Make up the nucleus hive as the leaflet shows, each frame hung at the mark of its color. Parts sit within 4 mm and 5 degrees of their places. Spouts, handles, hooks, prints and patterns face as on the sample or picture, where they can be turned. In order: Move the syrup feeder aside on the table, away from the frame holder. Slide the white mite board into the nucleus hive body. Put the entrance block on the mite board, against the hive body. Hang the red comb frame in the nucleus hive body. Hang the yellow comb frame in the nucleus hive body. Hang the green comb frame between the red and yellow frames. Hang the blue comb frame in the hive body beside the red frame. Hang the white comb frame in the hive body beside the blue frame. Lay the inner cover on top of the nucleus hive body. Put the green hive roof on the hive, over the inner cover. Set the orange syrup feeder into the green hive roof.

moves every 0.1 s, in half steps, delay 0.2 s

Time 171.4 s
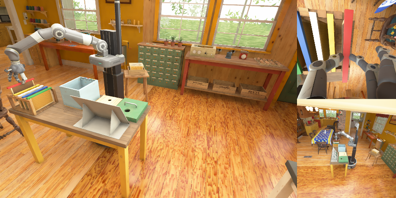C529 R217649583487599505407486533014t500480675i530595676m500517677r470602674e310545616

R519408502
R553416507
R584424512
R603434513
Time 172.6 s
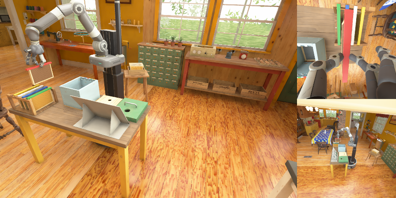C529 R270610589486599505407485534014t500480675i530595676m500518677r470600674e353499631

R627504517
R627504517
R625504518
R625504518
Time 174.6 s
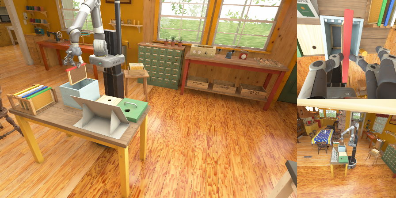C529 R343613598487599505407486535014t500480675i530595676m500518677r470600674e377485670

R501546502
R501562502
R501576502499500503500
R500582500500500504500
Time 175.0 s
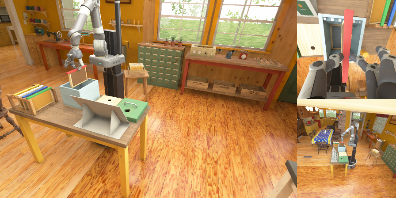C529 R343621598487599505407486534014t500480675i530595676m500518677r470600674e377486665

R503584501501500506500
R503582501
R503574501499500503500
R500560500499500503500
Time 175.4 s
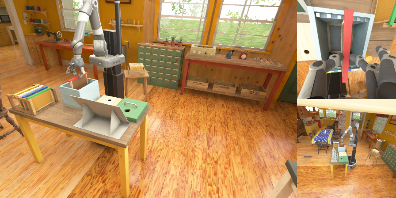C529 R343639598484598507408482534014t500480675i530595676m500518677r470600674e377489647

R500542500
R501530502
R501522502500500500500
R500516500
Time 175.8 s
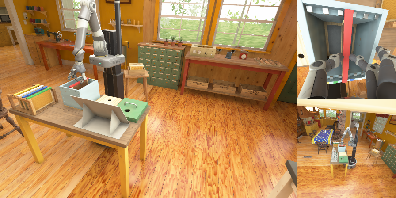C529 R344652598483598507408481534014t500480675i530595676m500518677r470600674e377494632

R501510502
R501504502
hold
R498500501
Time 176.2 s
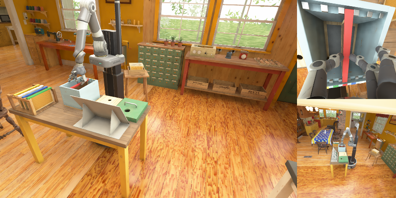C529 R344655598483598507408481534014t500480675i530595676m500518677r470600674e376496627

hold
hold
Rt500509497m500486495r500499500
Rt500503499m500495499
Rt500499500m500501500r500501500
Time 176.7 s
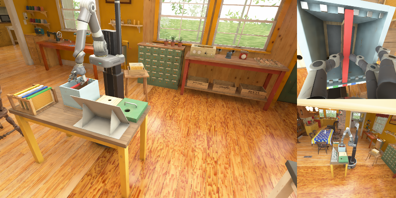C529 R343655598483598507408481534014t500480675i530595676m500518677r470600674e376497627

Rt500498500m500502500r500501500
Rt500497500m500503499
Rt500496500
Rm500502500
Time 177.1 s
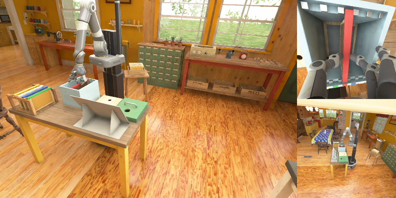C529 R343655598483598507408481534019t500478675i530595676m500520678r470600674e376497627

Ri500513493m500503500r500511493
R500498500t500498500i500517491r500517488
R500490500i500520487r500518488
R500480500i500516489r500514489
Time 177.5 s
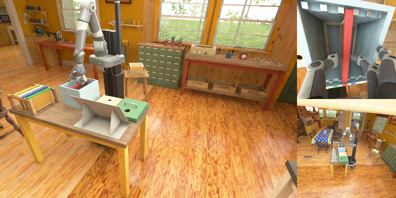C529 R343655598483598507408481534025t500475675i530601674m500523677r470605672e376497627

R501474502i500513490r500509493
R500474500i500509493r500504496
R500480500r500505496
R500488500r500504496
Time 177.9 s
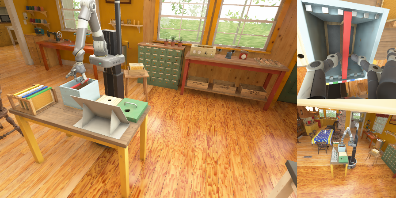C529 R344651599483598507408481534027t500474676i530621660m500524677r470620661e377494631

R500492500i500501499m500501501
R500494500r500502498
hold
hold
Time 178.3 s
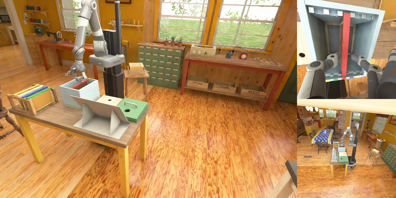C529 R344648599482598507408481534027t500474676i530624658m500525678r470624657e377493635

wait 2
Rt500499501
Rt500490504m500509503
Rt500470507m500530505
Rt500448504m500549503
Rt500444497m500550498
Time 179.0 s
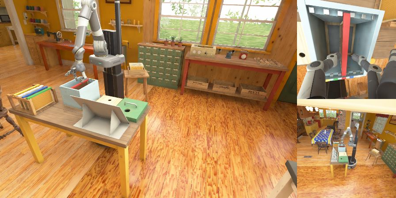C529 R344648599483598507408481534037t500469678i530624657m500530680r470625657e377493635

Rt500461494m500539494
Rt500479494m500521495
Rt500488496
hold
